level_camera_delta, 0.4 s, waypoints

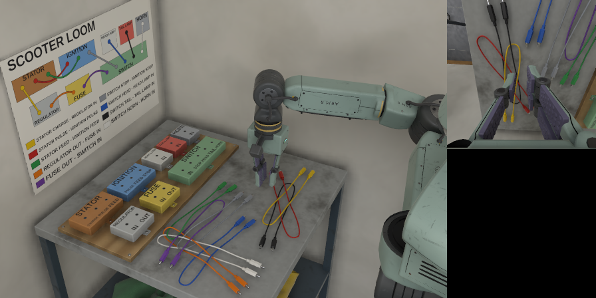R 99 778 1038, 2 100 3, -90 1 43, 17. Base. Camera 892, -1 56 83, 100 1 0

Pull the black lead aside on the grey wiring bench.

R500512498500499501497 B500500500
